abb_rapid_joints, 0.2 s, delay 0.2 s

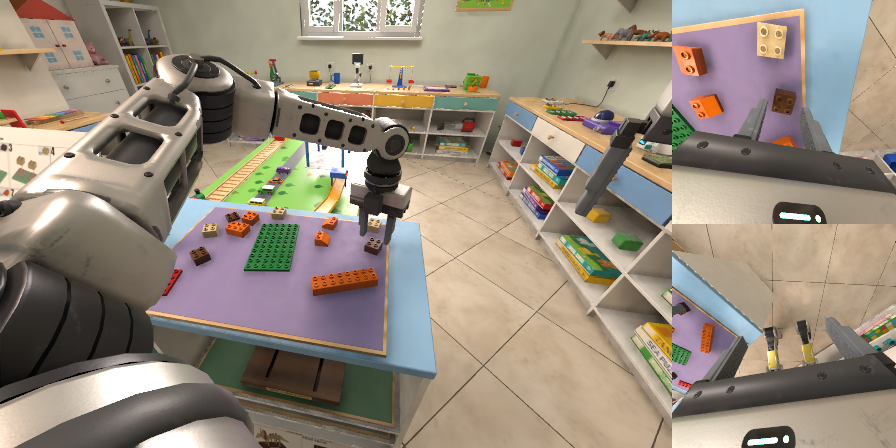R joints 121 17 -98 76 -61 98 -121, 462 -55 263, 0 0 -100, 0 -100 0, 110. L joints 111 44 -124 85 107 -73 44, 505 280 55, 0 0 -100, 18 -98 -1, 46. Torso joints 298. Base. Head 40 36. Camera 107 57 407, 62 52 -59, 65 -76 0
T_ROB_R: MoveAbsJ [121.2,16.7,-98.5,75.5,-61.3,98.3,-121.3], vmax, fine, tool0;
T_ROB_R: g_MoveTo 110.0;
T_ROB_L: MoveAbsJ [110.8,44.1,-123.7,84.8,107.0,-73.5,44.1], vmax, fine, tool0;
T_ROB_L: g_MoveTo 45.9;
Set_torso [298.4];
Set_base [0.0,0.0,0.0];
Set_head [40.2,36.0];

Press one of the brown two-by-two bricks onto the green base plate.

T_ROB_R: MoveAbsJ [121.2,16.7,-98.4,75.6,-61.3,98.3,-121.2], vmax, fine, tool0;
T_ROB_L: MoveAbsJ [107.9,44.1,-123.9,84.8,105.4,-70.9,44.6], vmax, fine, tool0;
Set_base [-0.3,0.0,0.0];
Set_head [40.1,36.0];
